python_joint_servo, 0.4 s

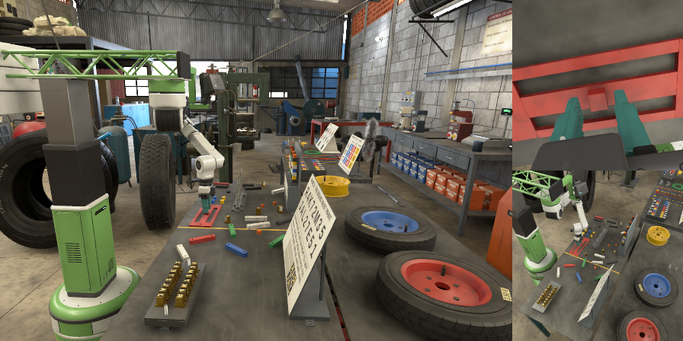R joints -103 85 137 138 -49 -64 -45, 443 133 38, 0 0 -100, -2 -100 0, 36. Torso joints 503. Base. Camera 749 -1230 588, -5 97 -25, 100 5 1
arm.servo_j([-1.803, 1.491, 2.392, 2.403, -0.848, -1.124, -0.783])
arm.gripper.move(0.036)
torso.move(0.503)
base.move(0.000, 0.000, 0.000)

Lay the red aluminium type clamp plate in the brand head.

arm.servo_j([-1.803, 1.460, 2.418, 2.370, -0.818, -1.116, -0.781])
arm.gripper.move(0.000)
